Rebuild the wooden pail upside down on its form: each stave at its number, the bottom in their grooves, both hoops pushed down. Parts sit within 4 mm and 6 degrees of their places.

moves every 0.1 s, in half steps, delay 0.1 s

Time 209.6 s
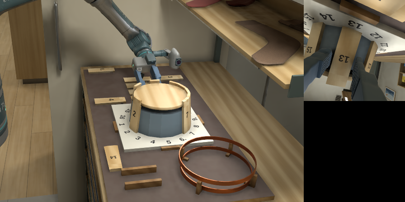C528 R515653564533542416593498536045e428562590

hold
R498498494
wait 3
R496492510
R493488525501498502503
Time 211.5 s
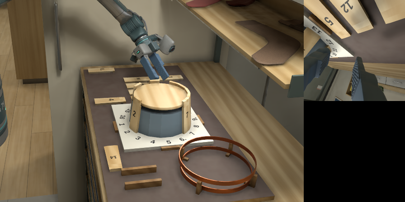C528 R522656599555567451559510580048e421552595

R515512576515464515500
R514512574515464515500
R513510573515466515500
R513510573515464515500
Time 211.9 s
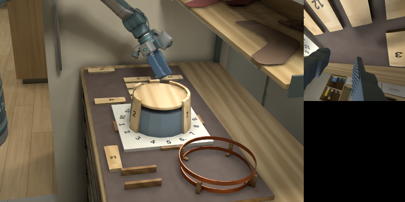C528 R526658615557577471536508593048e421553596

R512510569515464515500
R511510563515464515500
R510508559517464515500
R507508553517464515500
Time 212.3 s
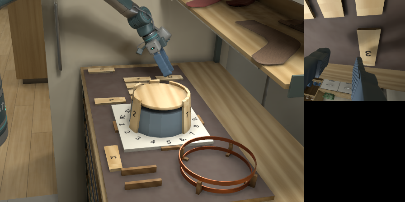C528 R529661630553584492512502599048e422556596

R503508544515464515500
R501508534514466514500
R500506520513472510500
R497504508509480507500
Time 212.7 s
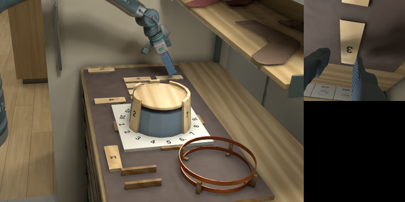C528 R530663640544589512488492599048e425561594

R496498502506488504500
hold
hold
hold
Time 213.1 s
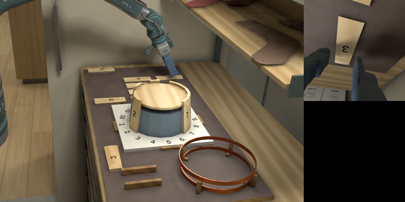C528 R530663641540589521478487597048e427562592

R497512497502500499500
R496526495504498500500
R496532495
R500524494
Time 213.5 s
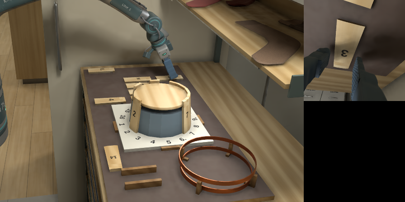C528 R530667641540589522478486596048e428563592

R498514496
R498508494
hold
hold
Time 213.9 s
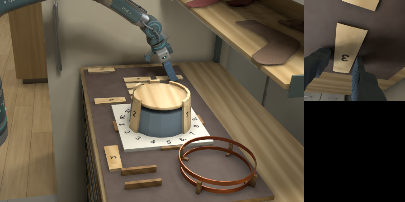C528 R530670641540589522477486596048e428565591

hold
R498506496500500500480
hold
R497506497503500501500
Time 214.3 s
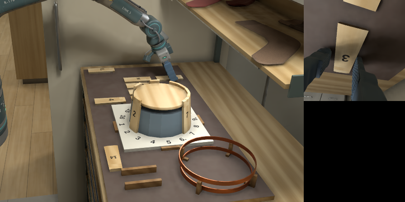C528 R530670640540589521477487597040e428566592

hold
hold
hold
R497494499
R492486497503500501500
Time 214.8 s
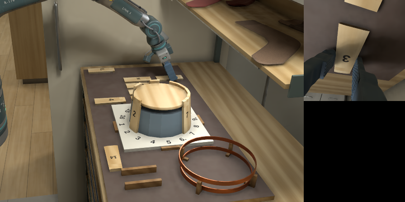C528 R530670640540589522477487596038e428566591

R469476483510504502500
R440472465514510503500
R417474448518518501500
R409484443516522502500
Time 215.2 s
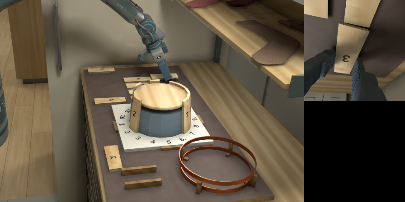C528 R523666636540588526482479596038e426556589

R412492446511524500500
R421494451506524498500
R420492449503526497500
R412492441498528496500
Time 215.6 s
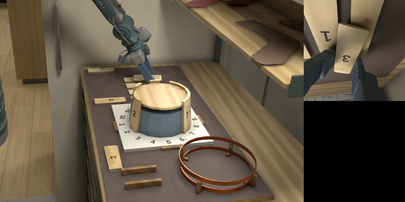C528 R507664626546585525498472596038e418540584

R403492434493528499500
R398494432489526500500
R395498431487526505500
R395500431486522508500
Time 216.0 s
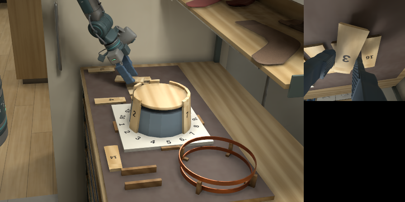C528 R488662614551585513516476596038e409528584

R405504440487518510500
R427508455491512510500
R453510472495508509500
R479506485497504503500
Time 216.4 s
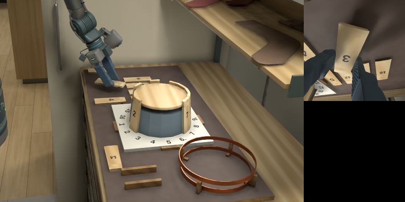C528 R471663604546589501528485595038e402522583

hold
hold
hold
hold
R499516498
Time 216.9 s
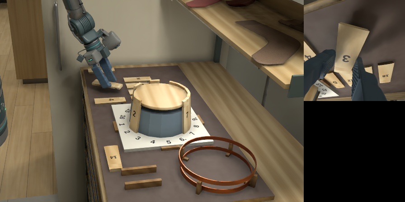C528 R470664603545589499529486595038e402521583

R499532498
R499532498
R500518500500500500500
R497508499
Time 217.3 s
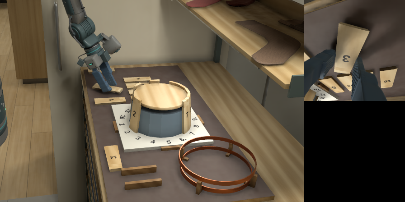C528 R470669603545589499529486595038e405525585

R497502497500500500511
hold
hold
R498500496
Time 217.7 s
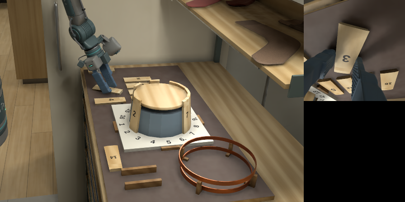C528 R470670603545589499529486595041e405526585

hold
R499500498
R500498500
R501498502
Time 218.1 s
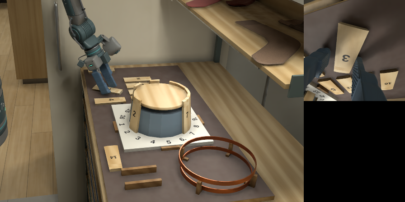C528 R470670603545589499529487595048e405526585

hold
hold
hold
R499488498
R500480500503498501497
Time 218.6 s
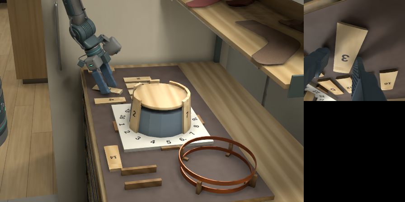C528 R470670603545589499529487595049e405526586

R499476503510492504500
R495482504518486512500
R494486502523484519500
R495486504523484525500
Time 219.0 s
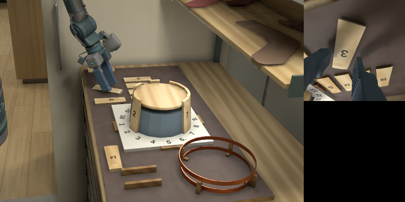C528 R470667604542591506525482595046e404523582

R493488503522486532500
R492490501519488535500
R495490498514492538500
R498490501512494538500
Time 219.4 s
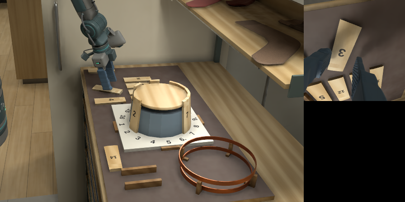C528 R469664605521595523521473594046e407522574

R500488500508494540500
R499490498504494542500
R497492497500494541500
R497494497498496542500
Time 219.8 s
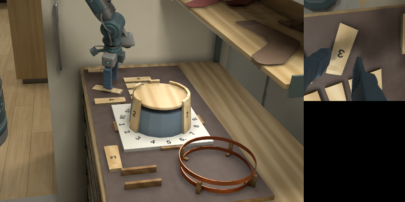C528 R469663605494596529524473593046e414528570

R495498498497496540500
R495500498497498538500
R495502498495498530500
R495500498497498523500
